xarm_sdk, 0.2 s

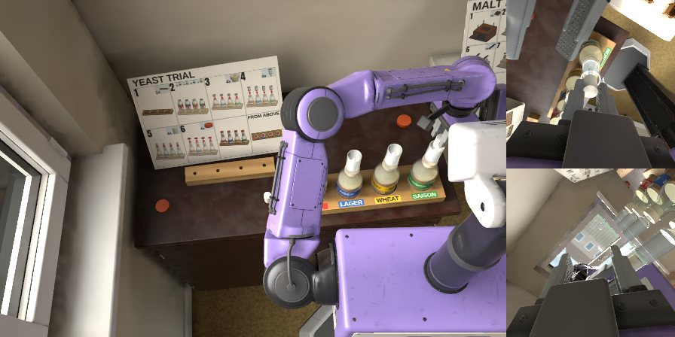R 491 -145 274, -1 100 0, -57 -1 -82, 57. L 419 -110 267, 0 0 -100, -94 -35 0, 21. Base. Camera -134 226 1193, 46 10 -88, 1 -99 -11
right.set_servo_cartesian([491.3, -144.7, 274.4, -90.1, 35.1, 0.4])
right.set_gripper_position(511)
left.set_servo_cartesian([418.6, -109.9, 267.0, 179.9, 0.0, -69.6])
left.set_gripper_position(191)
base.move(0.0, 0.0, 0.0)

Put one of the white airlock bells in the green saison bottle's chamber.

right.set_servo_cartesian([491.2, -144.8, 274.4, -90.1, 35.1, 0.4])
left.set_servo_cartesian([418.0, -109.4, 252.8, 180.0, -0.1, -69.5])
left.set_gripper_position(0)
